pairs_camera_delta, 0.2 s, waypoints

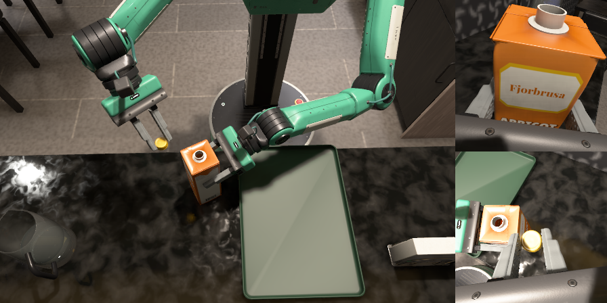R -142 -25 659, 39 79 48, -78 56 -28, 26. L -64 48 789, -85 52 8, -45 -79 41, 68. Camera 867, -1 -46 -89

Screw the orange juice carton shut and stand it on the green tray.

R: position x=+54 y=-12 z=+18 rotation rx=+0.1 ry=-1.2 rz=-2.0 grip=-26 | L: position x=+0 y=-1 z=+1 rotation rx=+0.4 ry=+0.3 rz=+0.2 grip=-5
